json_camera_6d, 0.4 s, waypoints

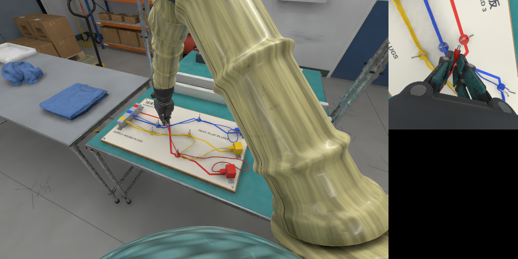R -156 -54 895, -13 51 85, 86 -37 35, 10. Camera 661, 0 -70 -71
{"arm": {"position": [-0.156, -0.054, 0.895], "rotation": [-0.492, -0.779, 0.388, 0.860, -0.368, 0.352], "gripper": 0.010}}

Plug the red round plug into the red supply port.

{"arm": {"position": [-0.189, -0.127, 0.959], "rotation": [-0.405, -0.835, 0.372, 0.902, -0.298, 0.313], "gripper": 0.000}}
